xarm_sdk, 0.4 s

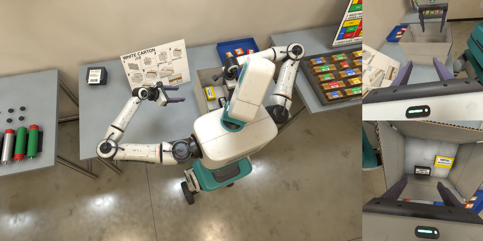R 338 -181 208, -1 -14 -99, 98 -20 2, 102. L 401 102 257, 5 -82 -58, -100 -6 0, 70. Base. Camera -183 350 1264, 39 -17 -91, -39 -92 1
right.set_servo_cartesian([338.3, -180.9, 207.8, 178.8, 8.2, 78.2])
right.set_gripper_position(681)
left.set_servo_cartesian([400.9, 102.0, 256.8, 179.7, -54.8, -86.1])
left.set_gripper_position(468)
base.move(0.0, 0.0, 0.0)

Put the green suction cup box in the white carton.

right.set_servo_cartesian([392.7, -251.3, 276.5, 174.7, 2.6, 51.7])
left.set_servo_cartesian([400.9, 101.6, 256.8, 179.7, -54.8, -86.1])
base.move(-0.2, 0.0, 0.0)
